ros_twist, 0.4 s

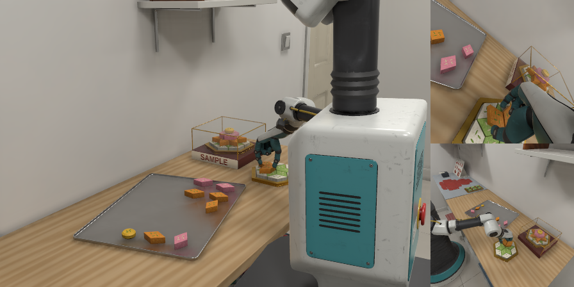R 417 -709 57, 1 0 -100, 99 -12 1, 23, tips 15 20 125, 15 74 125, 7 43 73, -10 40 64, -21 39 58. Base. Camera -116 653 610, 45 -84 -32, -88 -47 -2

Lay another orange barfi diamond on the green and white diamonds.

twist: {linear: {x: 0.038, y: 0.137, z: 0.034}, angular: {x: 0.01, y: 0.12, z: 0.38}}
gripper: {position: 0.028}
thumb: {thumb_x: 0.000, thumb_y: -0.007, thumb_z: 0.000}
index: {index_x: 0.000, index_y: 0.006, index_z: 0.000}
middle: {middle_x: 0.000, middle_y: 0.000, middle_z: 0.000}
ring: {ring_x: 0.000, ring_y: 0.000, ring_z: 0.003}
little: {little_x: 0.000, little_y: 0.000, little_z: 0.000}
cmd_vel: {linear: {x: 0.000, y: 0.000}, angular: {z: 0.000}}
